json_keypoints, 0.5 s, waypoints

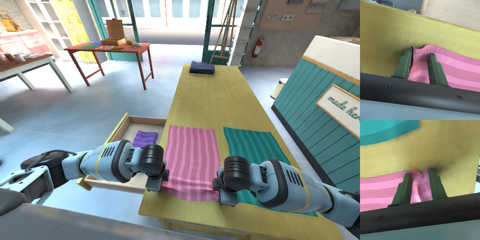R 345 -126 814, 0 0 -100, -100 -3 0, 30. L 349 126 814, 0 -1 -100, 100 2 0, 29. Base. Head 9 43. Camera 170 12 1368, 72 11 -68, 15 -99 0
{"right": {"points": [344.7, -126.5, 933.7, 370.2, -125.5, 813.8, 320.2, -126.9, 813.6]}, "left": {"points": [348.7, 126.7, 933.6, 373.7, 126.6, 813.7, 324.3, 125.5, 813.6]}, "base": [0.0, 0.0, 0.000], "head": [0.149, 0.749]}

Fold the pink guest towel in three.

{"right": {"points": [344.6, -126.2, 930.7, 365.2, -125.4, 810.8, 325.2, -126.6, 810.6]}, "left": {"points": [348.9, 126.4, 931.6, 368.8, 126.3, 811.6, 329.4, 125.4, 811.6]}, "base": [0.2, 0.0, 0.000]}
